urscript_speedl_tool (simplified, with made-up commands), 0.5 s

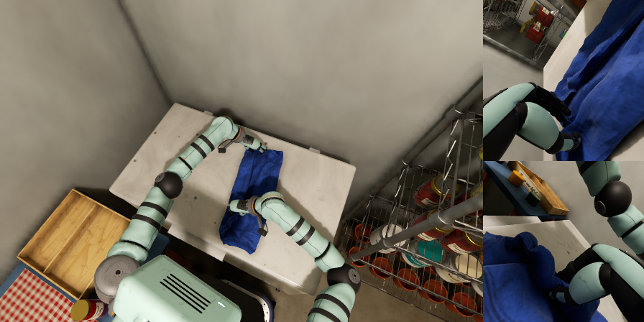R -100 904 276, -24 97 7, -92 -25 29, 0, tips 12 29 105, 17 41 105, 3 42 106. L -12 913 537, 18 98 13, -95 13 30, 27, tips 12 -20 104, 18 -59 105, 4 -59 105. Base. Camera 966, -7 88 48, 100 8 0

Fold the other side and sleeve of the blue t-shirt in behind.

right: speedl(in_tool([0.000, 0.000, 0.000, 0.00, 0.00, 0.00]), a=5)
right: rq_move(255)
right: set_thumb([0.000, 0.000, 0.000])
right: set_index([0.000, 0.000, 0.000])
right: set_middle([0.000, 0.000, 0.000])
left: speedl(in_tool([0.025, 0.045, -0.123, -0.26, 0.06, 0.07]), a=5)
left: rq_move(139)
left: set_thumb([0.000, 0.006, 0.000])
left: set_index([0.000, -0.004, 0.000])
left: set_middle([0.000, -0.004, 0.000])
set_base([0.000, 0.000, 0.000])
